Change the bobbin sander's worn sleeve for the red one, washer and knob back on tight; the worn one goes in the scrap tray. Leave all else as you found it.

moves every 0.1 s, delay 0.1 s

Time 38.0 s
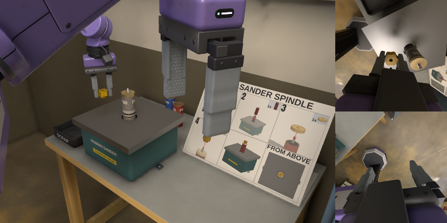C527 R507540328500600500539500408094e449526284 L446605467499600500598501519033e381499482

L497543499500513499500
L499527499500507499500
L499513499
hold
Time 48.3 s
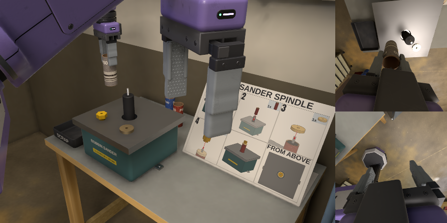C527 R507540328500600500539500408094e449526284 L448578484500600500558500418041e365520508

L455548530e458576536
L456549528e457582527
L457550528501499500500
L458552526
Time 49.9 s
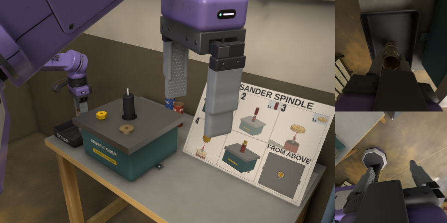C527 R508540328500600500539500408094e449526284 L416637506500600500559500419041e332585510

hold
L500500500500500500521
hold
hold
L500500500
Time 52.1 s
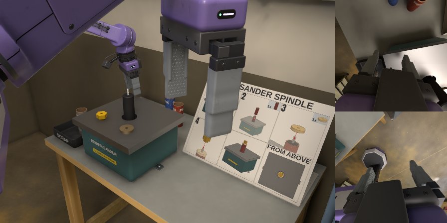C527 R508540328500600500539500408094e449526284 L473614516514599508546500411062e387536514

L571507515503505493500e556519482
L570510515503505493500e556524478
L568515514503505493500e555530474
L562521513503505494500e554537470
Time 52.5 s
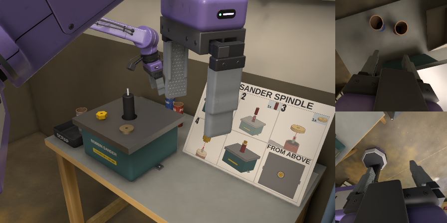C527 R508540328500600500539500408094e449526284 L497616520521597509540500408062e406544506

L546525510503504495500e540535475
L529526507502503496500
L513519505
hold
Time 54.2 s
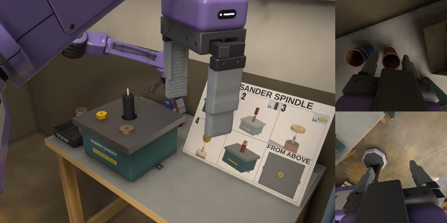C527 R508540328500600500539500408094e449526284 L512637523527596510536500407062e419561497

hold
L500500500500500500476
hold
hold
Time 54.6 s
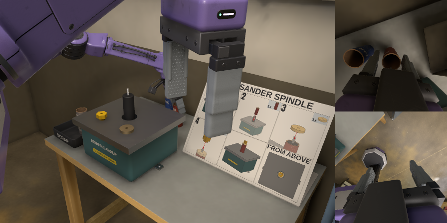C527 R508540328500600500539500408094e449526284 L512638523527596510536500407042e420561497

hold
L500500500
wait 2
L500490500
L499478499
L497459497500501500500
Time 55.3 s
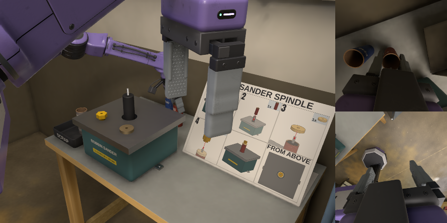C527 R508540328500600500539500408094e449526284 L513636523527596510536500407041e419559498

L493445492500502500500e483466512
L489436486500503500500e478461514
L484434481500503500500
L479436475500504500500
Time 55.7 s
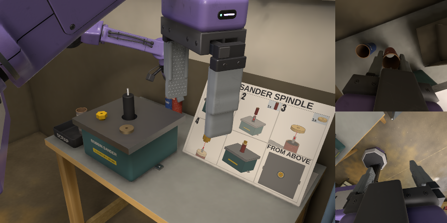C527 R508540328500600500539500408094e449526284 L510619521528595510534500406041e412547502

L475440470500504501500
L470444464500504501500e466463509
L467448461500503501500
L465453458499503501500
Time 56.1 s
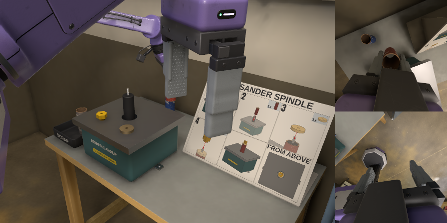C527 R508540328500600500539500408094e449526284 L500596509529595509529500404041e401534506

L463456456499503501500
L462458454499504501500e467475501
L461459453500504501500e468478500
L461461453500504501500
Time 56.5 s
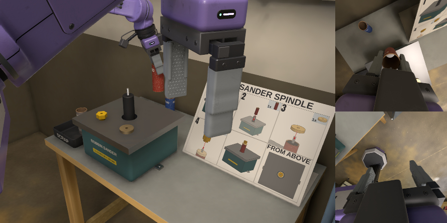C527 R508540328500600500539500408094e449526284 L488582494529595508526500403041e389524506

L460463452500503501500
L460470452500503501500
L461478453500503501500e476485495
L468497462
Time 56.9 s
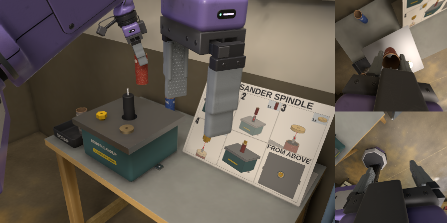C527 R508540328500600500539500408094e449526284 L476572480530595507523501403041e380518505

L478514474
L488524486
L495524494
L499516498
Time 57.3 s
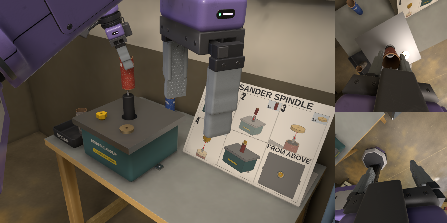C527 R508540328500600500539500408094e449526284 L469575472529595507521501402041e378518505

hold
L500502500
hold
hold
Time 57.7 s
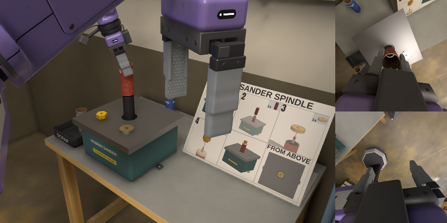C527 R508540328500600500539500408094e449526284 L468579471529595507521500402041e378518506

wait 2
L500501500
L500502500
L500504500
L500505500
L500505500
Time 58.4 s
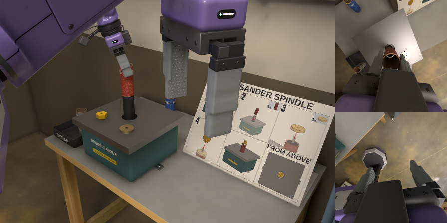C527 R508540328500600500539500408094e449526284 L469580471529595507521501402041e378518506

L500505500
L499504500
L499503500
L500502500499500500500
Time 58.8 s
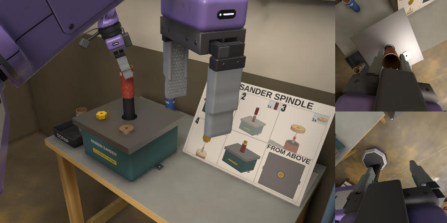C527 R508540328500600500539500408094e449526284 L468581471529595507521501402041e378519506

hold
hold
hold
L500509500
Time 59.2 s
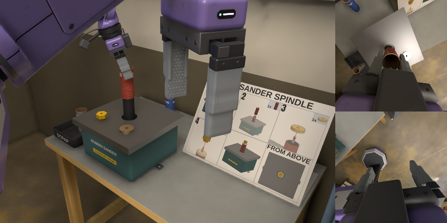C527 R508540328500600500539500408094e449526284 L469581472529596506521500402041e378519506

L500520500e504508505
L499534500e507512507
L500542500e509514508
L499547500e511514507
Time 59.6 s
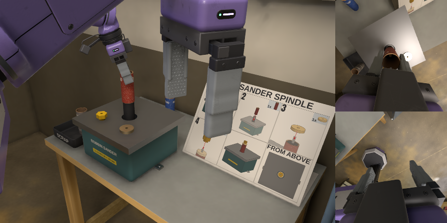C527 R508540328500600500539500408094e449526284 L469589472529596506521500402041e381522508

L499545500e511513505
L499535499e509510504
L499524500
L500512500
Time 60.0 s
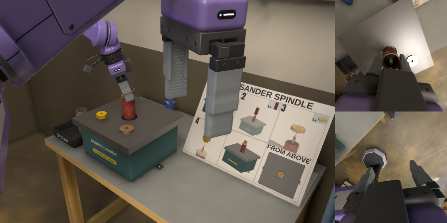C527 R508540328500600500539500408094e449526284 L469603472529596506521500402041e384526509

hold
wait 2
L499500500
hold
L499500500500500500521
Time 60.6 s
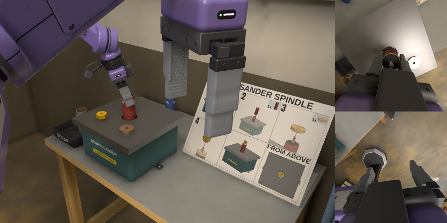C527 R508540328500600500539500408094e449526284 L469605472529596506521500402041e384526509

hold
hold
hold
L501494500
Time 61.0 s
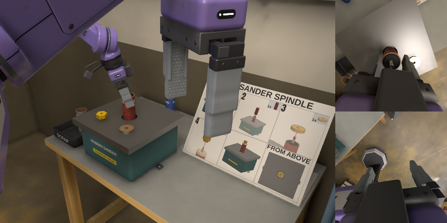C527 R508540328500600500539500408094e449526284 L468605472529596506521500402062e384526509

L501485500
L500469497499498502500
L499454492499495504500e497481488
L499449480498491507500e506474478
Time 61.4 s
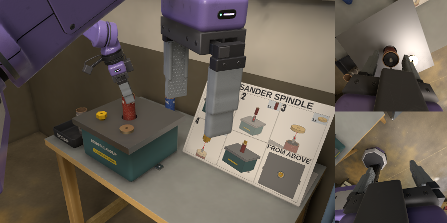C527 R508540328500600500539500408094e449526284 L468597471527596506523500403062e383523508

L500457462497488510500e519470469
L501480450496486511500e531473463
L502508447496486511500e539482465
L501535456495486511500e541496472
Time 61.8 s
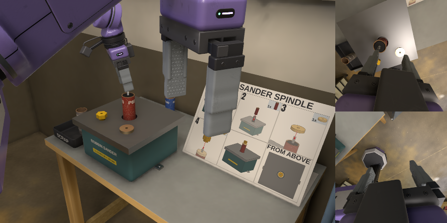C527 R507540328500600500539500408094e449526284 L468587457515599506537500407062e391514497

L500554470495486511500e540508482
L499558483494487509500e535516490
L498551492495489508500e526517496
L498535496496492505500e517513499
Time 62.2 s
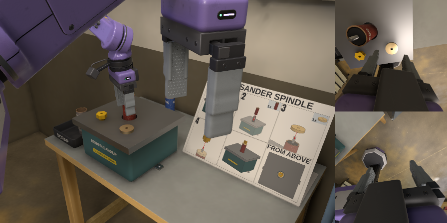C527 R508540328500600500539500408094e449526284 L468606449501600501552500415062e403517491

hold
hold
hold
hold
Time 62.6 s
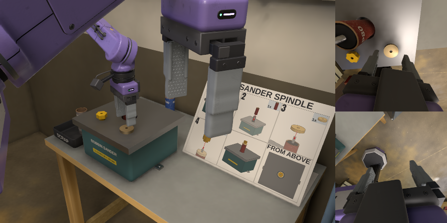C527 R508540328500600500539500408094e449526284 L468609448500600500554500416062e405519491

hold
L500506500
L500513500
L500520500
L500522500
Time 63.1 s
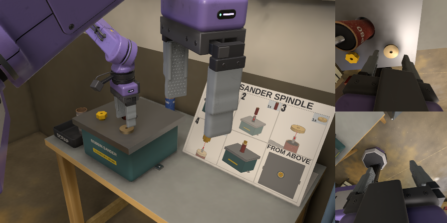C527 R508540328500600500539500408094e449526284 L468613448500600500554500416062e407520491

L500519500
L500513500
hold
hold
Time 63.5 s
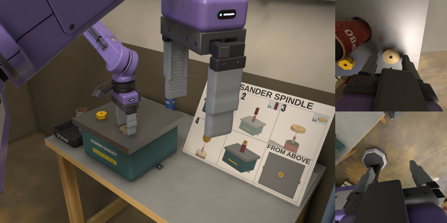C527 R508540328500600500539500408094e449526284 L468618448500600500554500416062e409521491

hold
L500500500500499500460
L500500500500499500460
L500500500500500500460
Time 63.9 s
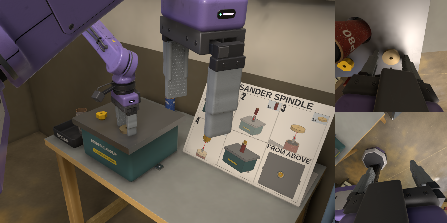C527 R508540328500600500539500408094e449526284 L468618448500600500555500416044e409521490

L500500500500500500490
L500500500500500500490e499503503
L500500500500500500490
hold
hold
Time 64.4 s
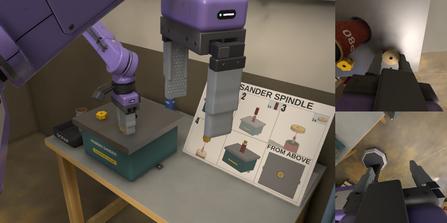C527 R508540328500600500539500408094e449526284 L468618448500600500555500416044e409522491

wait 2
L500491500
L500481500500498500500
L500464501499494500500
L499451504500490500500e480480499
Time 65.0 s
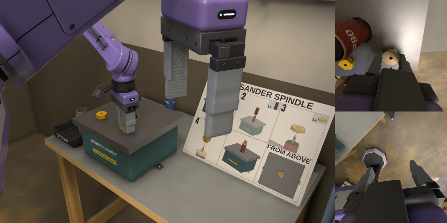C527 R508540328500600500539500408094e449526284 L468614448500600500556500417044e406520491

L499442510500486500500e475478500
L498440517500484501500e473480501
L498448531500483501500
L498460543500483501500
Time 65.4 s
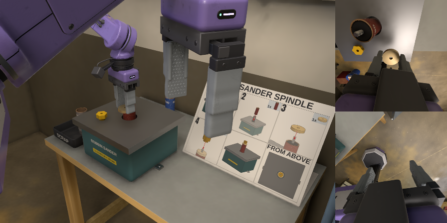C527 R508540328500600500539500408094e449526284 L468594453500600500570500428044e397513491

L498477551500483500500
L498490550500484500500e481502514
L498502537500488500500e489505512
L499508521500492500500e496505508
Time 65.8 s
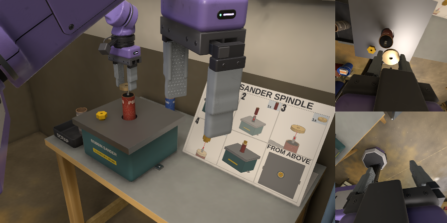C527 R508540328500600500539500408094e449526284 L467588468500600499581499441044e390513496

L500508509e500503503
Le501501501
hold
hold
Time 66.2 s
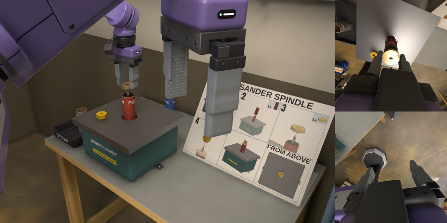C527 R508540328500600500539500408094e449526284 L467590471500600499584499445044e390513497

L499500500
hold
hold
L500500500
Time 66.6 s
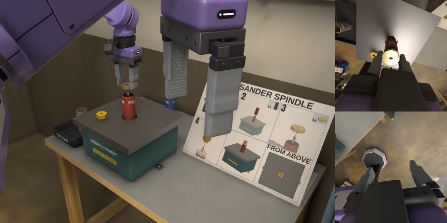C527 R508540328500600500539500408094e449526284 L467590471500600499584499445044e390513497

L500501500
L500504500
L500505500
L499506500
L500506500501500500500
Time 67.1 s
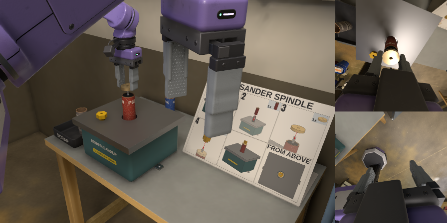C527 R508540328500600500539500408094e449526284 L467592471500600499584499445044e391514497

L500506500
L500506500
L499506500
L499507500
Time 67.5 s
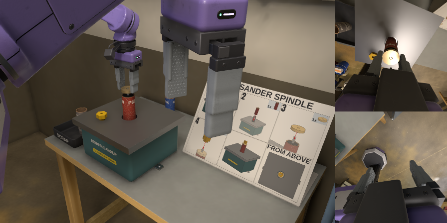C527 R508540328500600500539500408094e449526284 L467594471500600500584500445044e391514497

L500507500
L500506500
L500506500
L500505499
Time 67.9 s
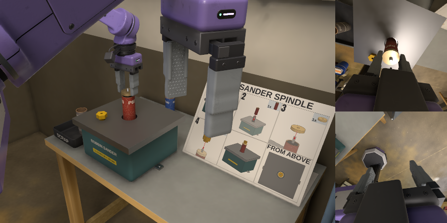C527 R508540328500600500539500408094e449526284 L467597471500600500584500445044e392514497

hold
L500501500
hold
hold
L500501500500500500518
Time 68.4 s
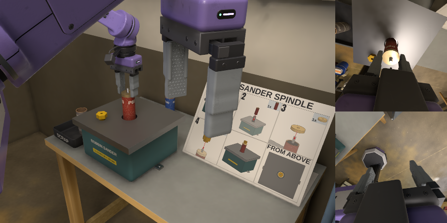C527 R508540328500600500539500408094e449526284 L467597471500600500584500445044e392515497

L500499500
L499492500500499500500e497501502
L498483500500498500500e494497500
L493473499500492500500e487491497
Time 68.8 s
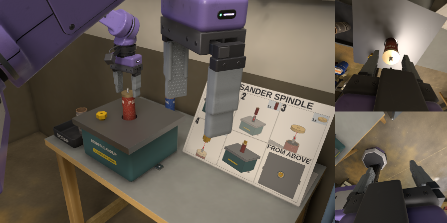C527 R508540328500600500539500408094e449526284 L467595471500600500584500446062e392515497

L486469497500486500500
L470475493500480500500
L457489490500477500500
L451510489499476501500e463489500
